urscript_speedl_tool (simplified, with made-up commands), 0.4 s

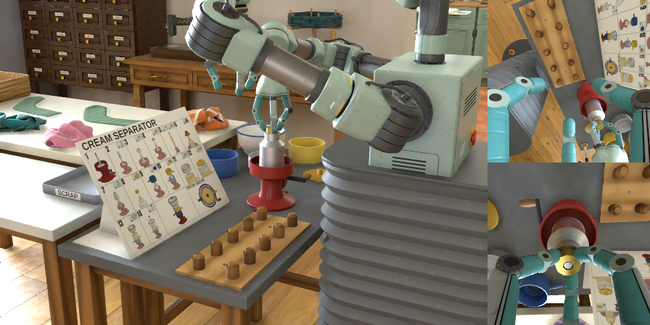R 77 459 1687, 0 100 0, -87 0 -49, 25, tips 0 -20 145, 18 6 145, -17 14 145. L -20 293 1444, 0 100 0, -95 0 30, 67, tips 0 42 146, 36 -21 146, -36 -21 147. Base. Camera 675, 0 32 95, 100 0 0

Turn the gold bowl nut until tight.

right: speedl(in_tool([0.000, -0.001, -0.001, 0.00, 0.00, 0.00]), a=5)
right: rq_move(200)
right: set_thumb([0.000, -0.044, 0.018])
right: set_index([0.060, 0.015, 0.026])
right: set_middle([-0.047, 0.057, 0.030])
left: speedl(in_tool([-0.001, 0.000, 0.000, 0.00, 0.00, 0.00]), a=5)
left: rq_move(134)
left: set_thumb([0.000, 0.000, 0.000])
left: set_index([0.000, 0.000, 0.000])
left: set_middle([0.000, 0.000, 0.000])
set_base([0.000, 0.000, 0.000])
